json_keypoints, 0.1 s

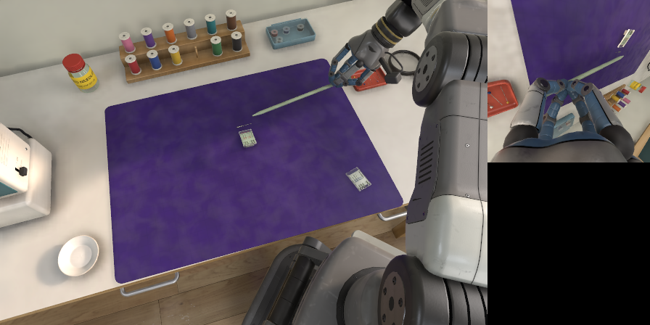R 263 -432 67, 42 35 -84, 89 -1 45, 1, tips 0 -9 121, 3 0 122, 0 6 123, -9 0 122. Camera 184 100 617, 26 -39 -88, -87 -49 -4
{"arm": {"points": [212.4, -473.7, 167.4, 253.3, -431.4, 62.3, 272.5, -431.6, 71.9], "thumb": [0.0, -9.0, 121.2], "index": [2.9, 0.0, 122.1], "middle": [0.0, 5.9, 122.6], "ring": [-9.3, 0.0, 122.5]}}

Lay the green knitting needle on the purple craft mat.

{"arm": {"points": [212.2, -473.7, 174.2, 253.8, -431.2, 69.5, 271.7, -431.4, 78.4], "thumb": [0.0, 10.7, 106.5], "index": [-28.1, 0.0, 93.5], "middle": [0.0, -25.1, 94.7], "ring": [21.4, 0.0, 97.0]}}
